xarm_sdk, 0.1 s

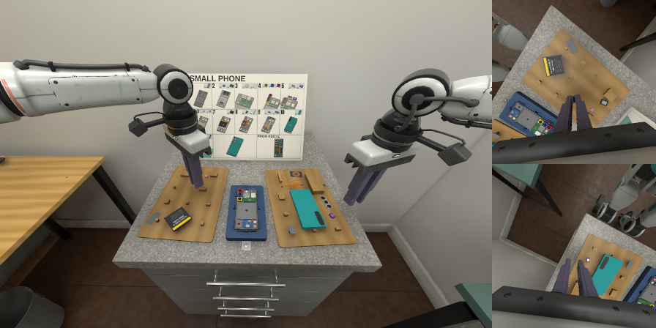R 439 -273 67, 0 0 -100, -31 95 0, 17. L 505 139 61, 0 0 -100, 72 70 0, 9. Base. Head 0 40. Camera 155 0 418, 76 0 -64, 0 -100 0
right.set_servo_cartesian([439.3, -272.7, 67.0, -179.9, 0.2, -162.2])
right.set_gripper_position(116)
left.set_servo_cartesian([504.6, 139.3, 60.7, 179.9, -0.3, 134.2])
left.set_gripper_position(62)
base.move(0.0, 0.0, 0.0)
head.move(0.0, 40.1)

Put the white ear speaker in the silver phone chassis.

right.set_servo_cartesian([439.3, -272.7, 67.1, -180.0, 0.2, -162.2])
left.set_servo_cartesian([503.8, 80.5, 60.9, 179.9, -0.3, 114.4])
left.set_gripper_position(56)
head.move(0.1, 40.1)
